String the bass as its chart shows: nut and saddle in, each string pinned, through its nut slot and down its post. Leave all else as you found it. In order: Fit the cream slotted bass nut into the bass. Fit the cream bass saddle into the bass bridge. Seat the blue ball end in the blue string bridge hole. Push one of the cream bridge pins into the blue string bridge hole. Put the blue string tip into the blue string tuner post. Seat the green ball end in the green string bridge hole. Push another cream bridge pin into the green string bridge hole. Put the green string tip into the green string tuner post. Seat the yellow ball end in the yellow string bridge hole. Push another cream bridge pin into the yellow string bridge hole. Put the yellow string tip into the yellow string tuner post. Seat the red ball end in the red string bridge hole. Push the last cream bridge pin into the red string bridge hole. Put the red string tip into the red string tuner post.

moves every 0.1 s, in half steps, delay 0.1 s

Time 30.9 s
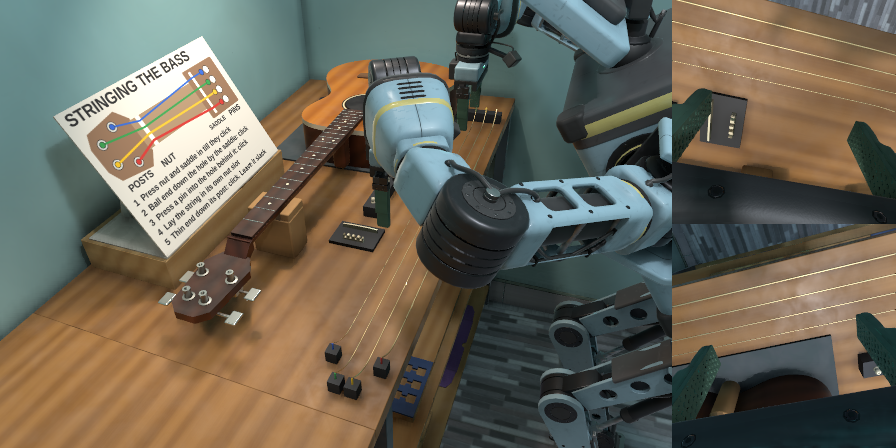C536 R563631526500600499459499409110e608589589 L517631444500600499459499409110e530588369

hold
R500494500e491518499 L500494500e491520506
R500478500e480540497 L500478500e483540511
R500464500501500502500e476542492 L500464500e479544519
R498458501e478530487 L500458500e482538524
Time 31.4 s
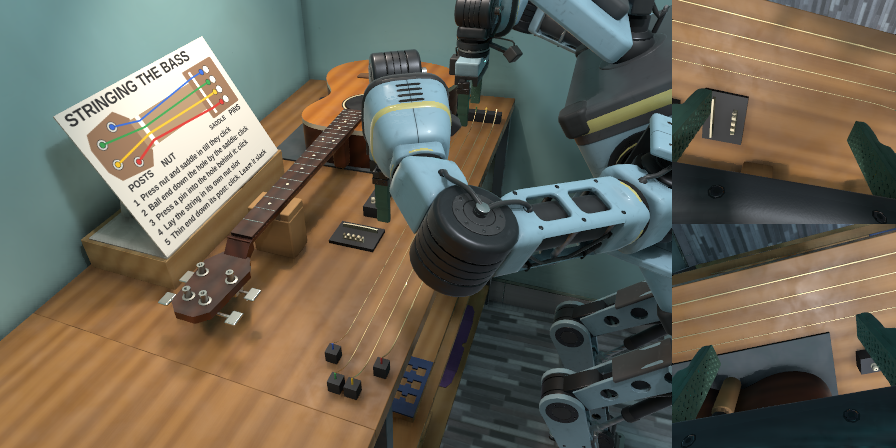C536 R563627526499600499459499409110e606593588 L517627444500600500459500409110e528593370

R500462500e479522485 L499464498e489530526
R500478500e483522485 L499478498e497514514
R500496500499500498500e489520487 L500496500
Re497514497
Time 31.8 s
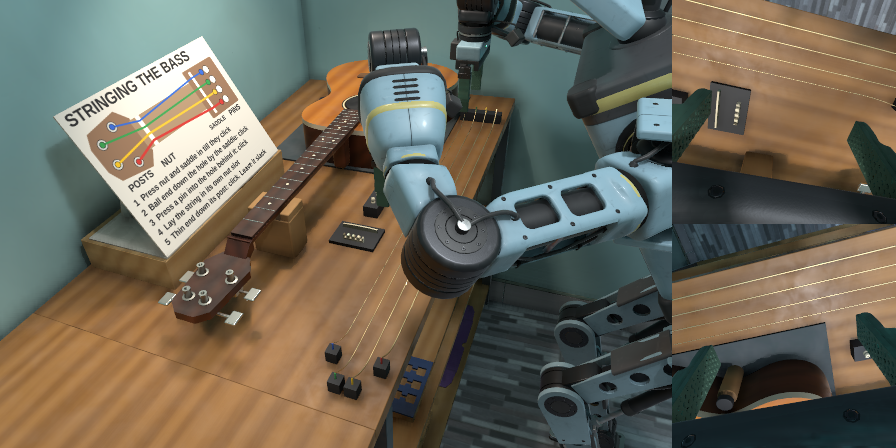C536 R563621526499600499459499409110e602599586 L517620444500600500459500409110e526599374

hold
L500498500
hold
B502501500
B512507500
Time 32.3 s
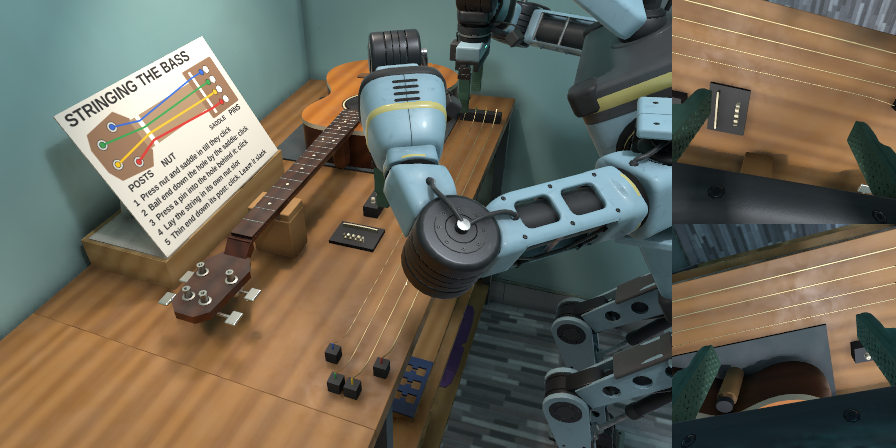C536 R563621526500600499459499409110e601601585 L517621444500600500459500409110e525599374

B525515500
B536521500
B539523500
B535521500
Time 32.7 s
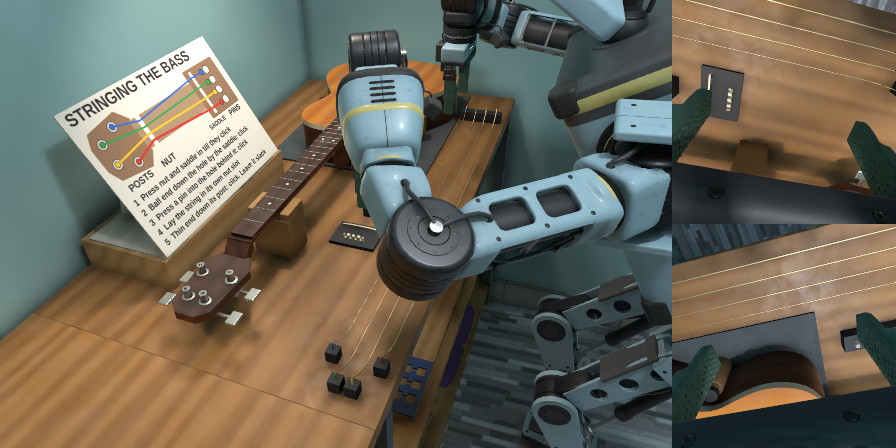C536 R553621525499600499459499409110e591601584 L506620442500600500459499409110e515599373

B523514500
B509505500
hold
R507498502
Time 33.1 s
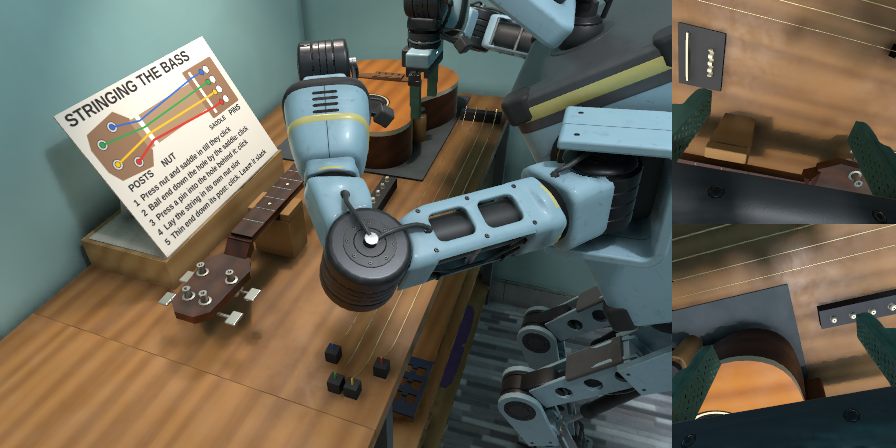C536 R539621523500600499459499409110e578601582 L492621441500600500459500409110e502599372

hold
hold
hold
hold
